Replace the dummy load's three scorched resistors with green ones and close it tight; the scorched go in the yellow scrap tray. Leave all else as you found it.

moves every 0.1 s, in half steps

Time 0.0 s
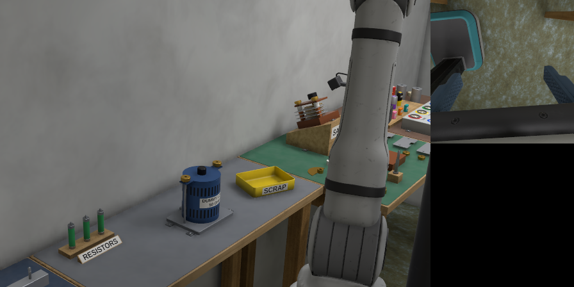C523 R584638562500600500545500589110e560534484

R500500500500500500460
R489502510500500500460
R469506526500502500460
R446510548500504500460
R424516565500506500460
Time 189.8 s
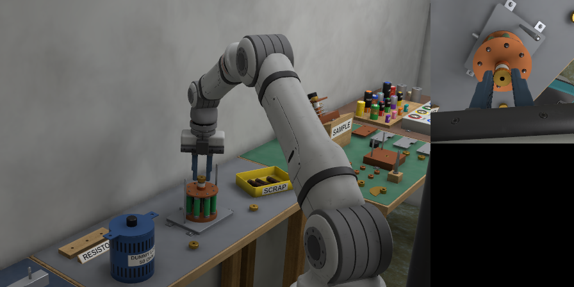C523 R494681615500600500599500487023e523579537

R500500498500618500500
R500500498500618500500
R500500498500618500500
R500500498500618500500
R498500498500620500500
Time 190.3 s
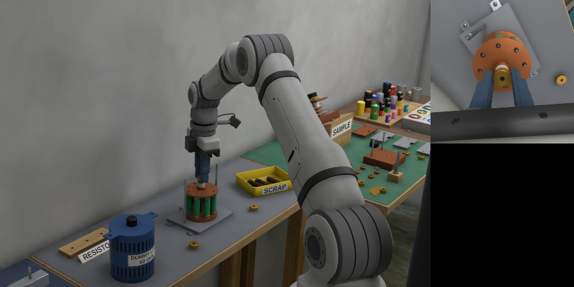C523 R494681615500600500532500405023e523579537

R498500498500620500500
R498500498500618500500
R498500498500618500500
R498500498500618500500
R498500498500610500500
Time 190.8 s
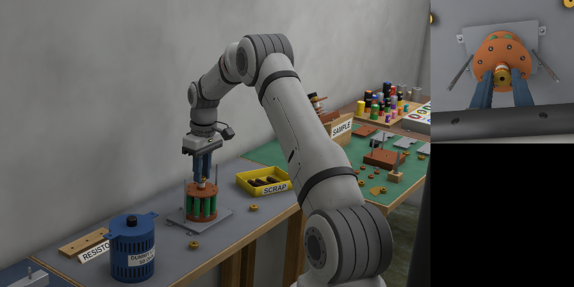C523 R494681615500600500429500429023e523579537

R498500498500568500500
R498500498500524500500
hold
hold
R498500498500450500510
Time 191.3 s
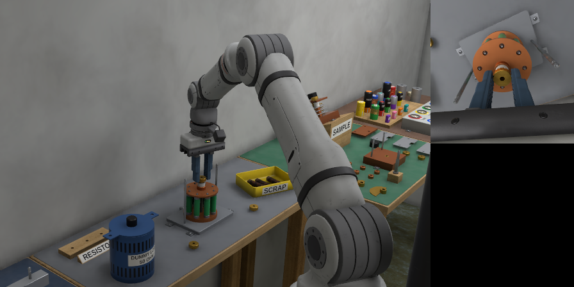C523 R494681615500600500419500442023e523579537

R498500498500400500509
R498500498500380500500
R500498500500380500500
R502498502500382500500
R502500502500382500500
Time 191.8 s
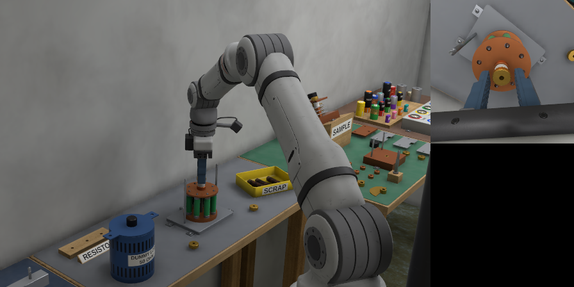C523 R494681615500600500515500401032e523578537

R500500500500380500500
R500500500500380500500
R500498500500380500500
R500500500500382500500
R500500500500382498500
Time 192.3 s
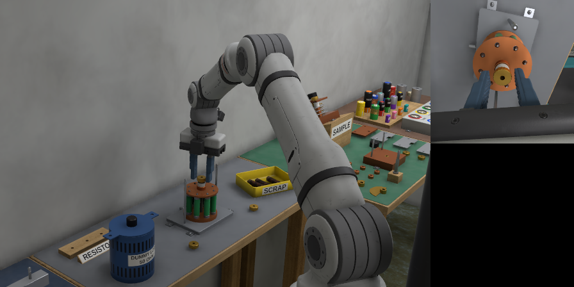C523 R494681615500600500596500471032e523578537

R500500500500382498500
R500500498500380500500
R502500500500380500500
R502498500500382500500
R500498500500382500500
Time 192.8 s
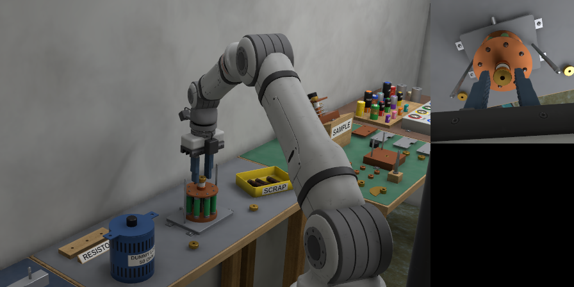C523 R494681615500600500568500574032e523578537

R500500500500382500500
R500500500500382498500
R500500500500380498500
R500500500500380500500
R500500500500382500500
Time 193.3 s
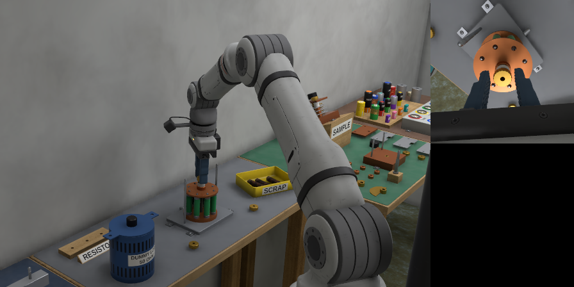C523 R494681615500600500463500593032e523579537

R500498500500382500500
R500498500500380500500
R500500500500380500500
R500500500500382500500
R500500500500390500484
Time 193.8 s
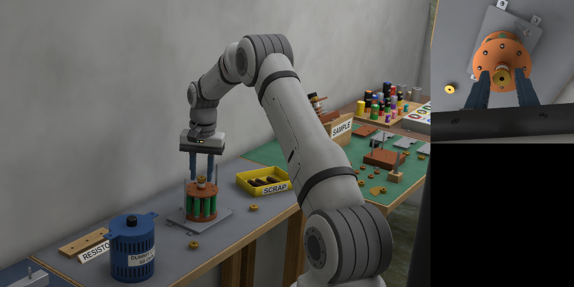C523 R494681615500600500400500508032e523579537

R500498500500434500500
R500500500500488500500
R500500500500550500500
R500500498500596500500
R500500498500616500500
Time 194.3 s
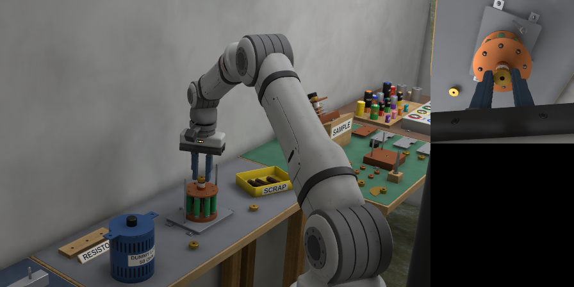C523 R494681615500600500407500536023e523579537

R500500498500618500500
R500500498500618500490
R500500498500618500500
R500500498500618500500
R500500498500620500500
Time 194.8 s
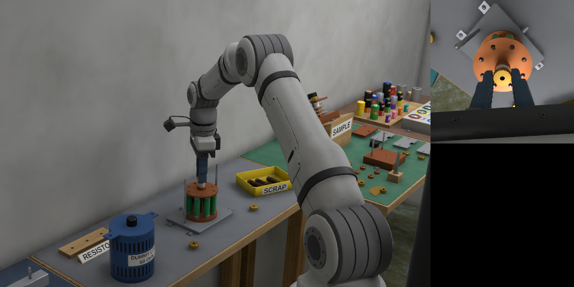C523 R494681615500600500480500598023e523579537

R500500498500620500500
R500500498500618500500
R500500498500618500500
R500500498502618500500
R500500498502618500500
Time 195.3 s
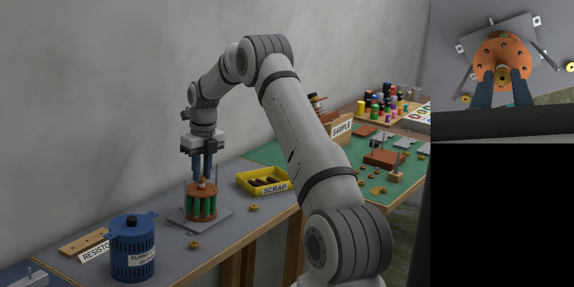C523 R494681615500600500580500560023e523579537

R500500498500618500500
R500500498500618500500
R500500498500620500500
R500500498500620500500
R500500498500618500500
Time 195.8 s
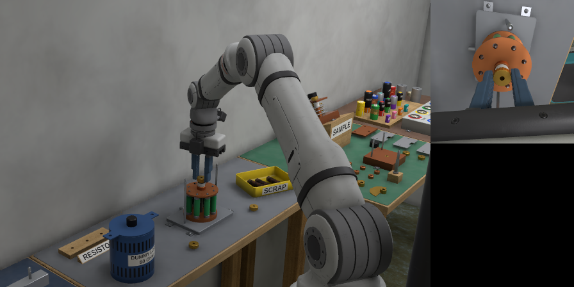C523 R494681615500600500584500445023e523579537

R500500498500618500500
R500500498500618500500
R500500498500618500500
R500500498500618500500
R500500498500618500500
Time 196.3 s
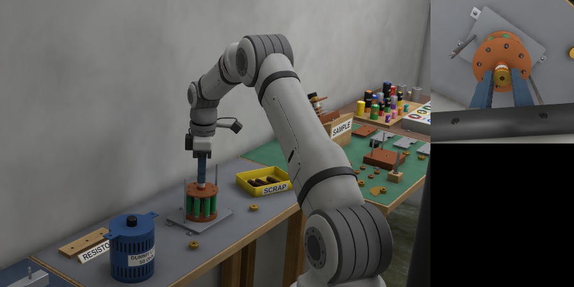C523 R494681615500600500488500401023e523579537

R500500498500618500500
R500500498502620500500
R500500498502612500500
R500500498500568500500
R500500498500524500500
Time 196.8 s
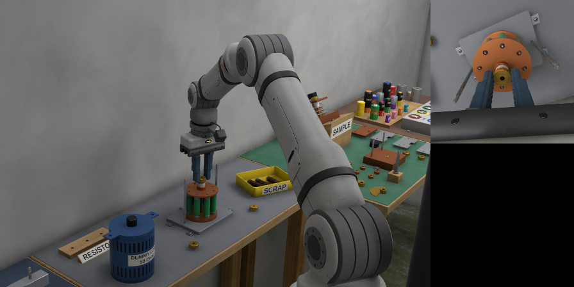C523 R494681615500600500417500445023e523579537

hold
hold
R500500498500450500510
R500500498500400500509
R500500498500380500500
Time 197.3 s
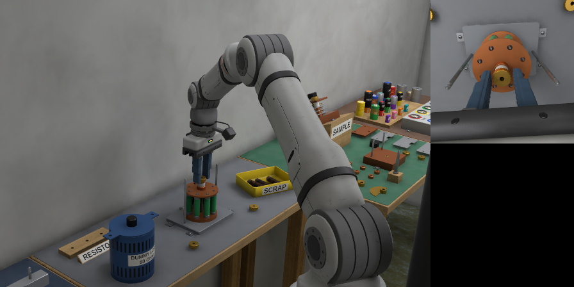C523 R494681615500600500450500413032e523579537

R500500500500378500500
R500500500500380500500
R500500500500382500500
R500498500500382500500
R500498500500380500500
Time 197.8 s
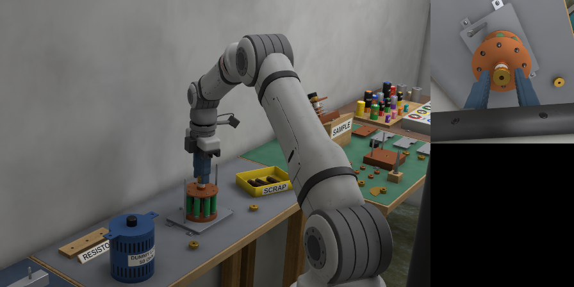C523 R494681615500600500557500418032e523579537

R500500500500380500500
R500500500500382500500
R500500500500382500500
R500500500500382500500
R500500500500382500500
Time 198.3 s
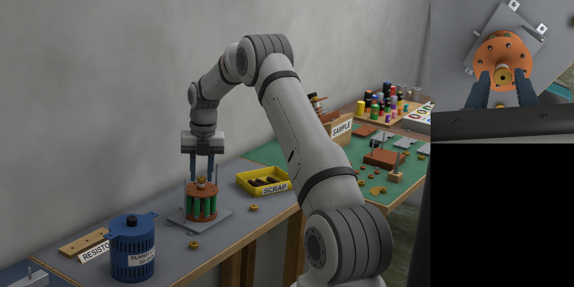C523 R494681615500600500600500504032e523579537

R500500500500380498500
R502498500500380498500
R500498500500382500500
R500500500500382500500
R500500500500380500500
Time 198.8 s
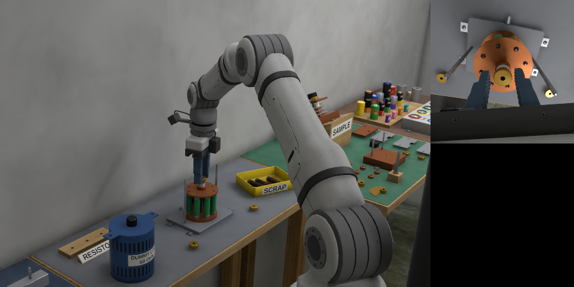C523 R494681615500600500529500596032e523579537

R500500500500380500500
R502498500500382500500
R502500500500382500500
R500500500500382500500
R500500500500382500500
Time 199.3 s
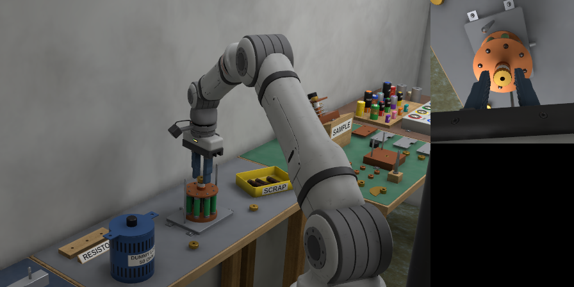C523 R494681615500600500427500568032e523579537

R500498500500380500500
R500498500500380500500
R500500500500390500468
R500500500500434500500
R500500500500488500500
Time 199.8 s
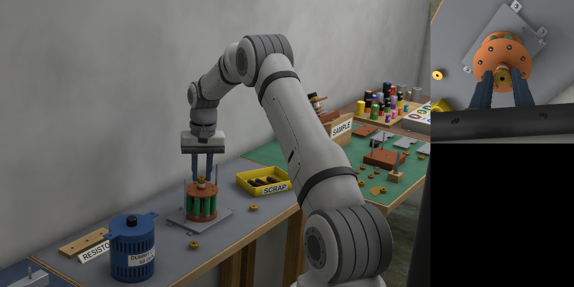C523 R494681615500600500401500490024e523579537

R500500500500550500500
R500500500500596500500
R500500500502614500500
R500500500502618500500
R500500500500618500500
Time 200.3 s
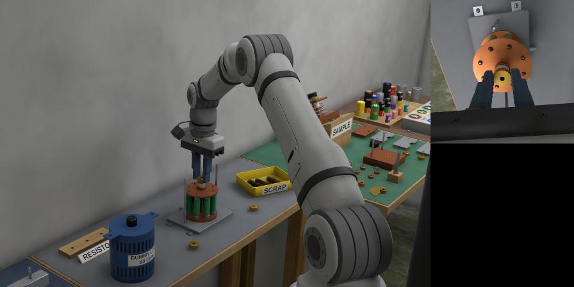C523 R494681615500600500424500565023e523579537

R500500500500618502500
R500500498500618502500
R500500498500618500500
R500500498500618500500
R500500498500618500500
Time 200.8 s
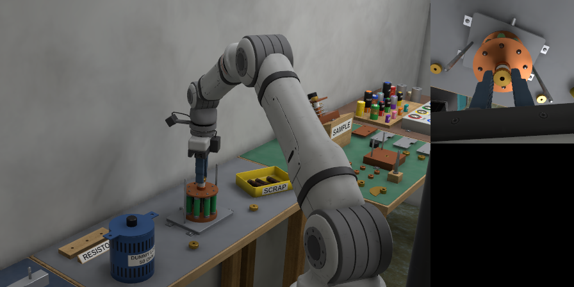C523 R494681615500600500524500597023e523579537

R500500498500618500500
R500500498500618500500
R500500498500618500500
R500500498500618500500
R500500498500618500500
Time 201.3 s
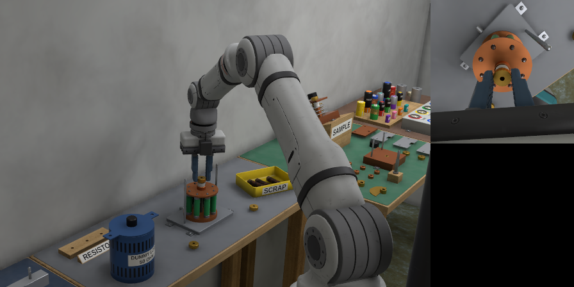C523 R494681615500600500599500510023e523579538

R500500498500618500500
R500500498500618500500
R500500498500618500500
R500500498500618500500
R500500498500620500500
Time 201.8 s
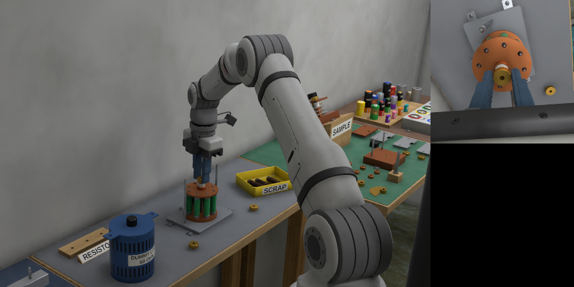C523 R494681615500600500554500416024e523579537

R500500500500622500500
R500500500500618500500
R500500498500602500500
R502500498500586500500
R502500498500578500500
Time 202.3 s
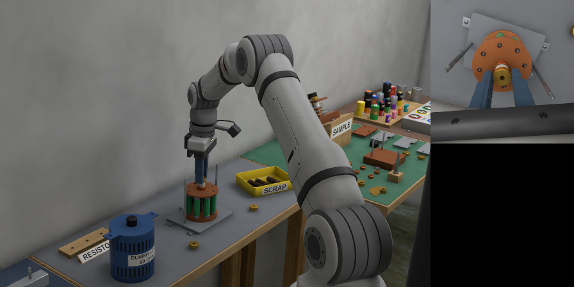C523 R494681615500600500464500407024e523579537

R502498498500572500500
R500498498500546500500
hold
hold
hold
R500500498500502500512
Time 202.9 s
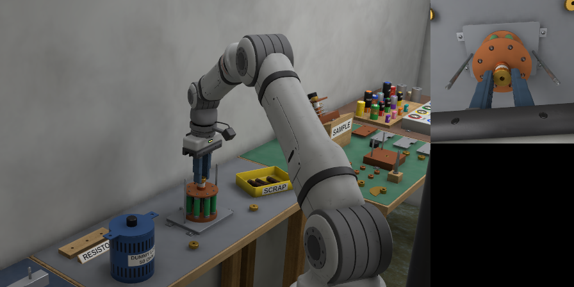C523 R494681615500600500440500420023e523579537

hold
hold
R500498500500500500500
hold
R500500500
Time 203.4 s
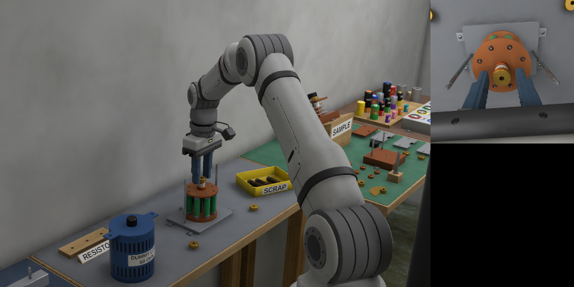C523 R494681615500600500440500420035e523579537

R500488500500496500500
R500464500500490500500
R497432494500474500500
R494406487500452500500
R486402472500428500500
